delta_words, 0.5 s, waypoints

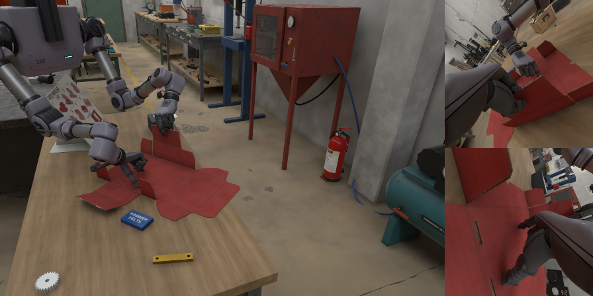R -312 652 1028, 50 86 3, 0 -4 100, 73, tips 14 -13 122, 26 107 124, 5 43 74, -11 40 66, -27 38 59. L -237 531 1186, 8 97 -21, 37 17 91, 2, tips 14 -36 124, 21 -51 125, 5 -54 126, -12 -43 56, -28 -40 51. Base. Camera 1447, 1 45 89, 100 -1 0

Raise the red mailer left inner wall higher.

R left 4 down 13 away 3 tipaway 1 tipleft 1 close 15t508504501i500501499m500499500r500500499l500500499 L right 37 up 7 away 67 tipnear 11 tipleft 6 open 22t501511500i501486500m500487500r500501505l500501504 B500500500
